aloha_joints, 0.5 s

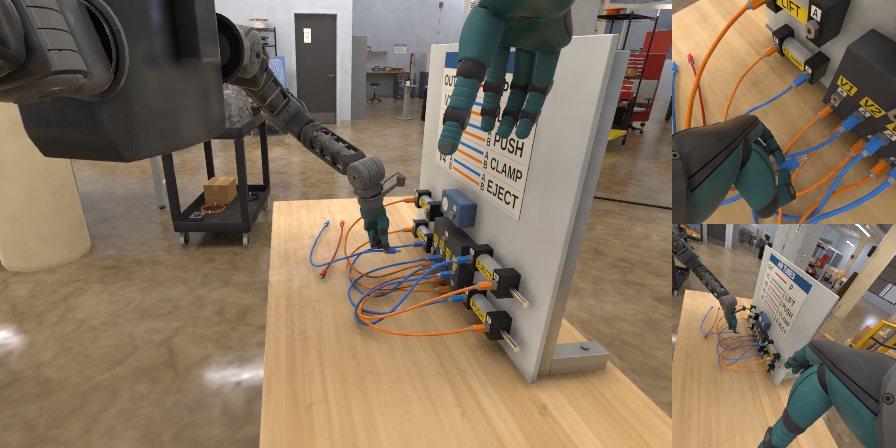R joints 107 62 -94 95 -53 75 148, 512 -243 513, -17 7 -98, 39 92 0, 96, tips 15 -12 123, 21 106 124, 4 106 125, -13 107 122. L joints -10 62 -26 117 36 -70 146, 382 335 92, 31 -51 -80, 10 -82 56, 1, tips 18 -35 106, 19 -58 108, 7 -44 63, -10 -42 56. Torso joints 570. Base. Camera 478 -629 575, -22 90 -38, 97 24 0
[-0.168, 1.080, -0.454, 2.042, 0.630, -1.218, 2.549, 0.01, 0.018, -0.035, 0.106, 0.019, -0.058, 0.108, 0.007, -0.044, 0.063, -0.010, -0.042, 0.056, 1.869, 1.086, -1.639, 1.652, -0.923, 1.300, 2.585, 1.00, 0.015, -0.012, 0.123, 0.021, 0.106, 0.124, 0.004, 0.106, 0.125, -0.013, 0.107, 0.122, 0.570, 0.000, 0.000, 0.000]

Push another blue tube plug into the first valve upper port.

[-0.108, 1.018, -0.380, 1.812, 0.775, -1.136, 2.529, 0.00, 0.020, -0.056, 0.093, 0.023, -0.038, 0.094, 0.007, -0.044, 0.063, -0.010, -0.041, 0.056, 1.869, 1.086, -1.640, 1.652, -0.923, 1.301, 2.585, 1.00, 0.015, -0.012, 0.123, 0.021, 0.106, 0.124, 0.004, 0.106, 0.125, -0.013, 0.107, 0.122, 0.570, 0.000, 0.000, 0.000]
